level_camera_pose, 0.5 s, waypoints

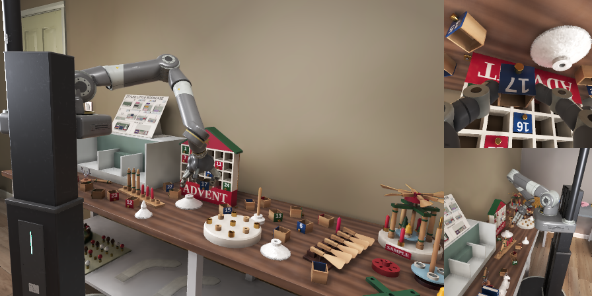R -60 363 1244, 12 82 55, -98 0 21, 37, tips 0 -33 175, 30 95 176, 0 27 177, -30 94 177. Base. Camera 517, 1 16 99, 100 -5 0
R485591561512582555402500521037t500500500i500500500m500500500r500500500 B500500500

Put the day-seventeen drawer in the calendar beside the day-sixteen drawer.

R491585577523581553409500540022t500528490m500459481
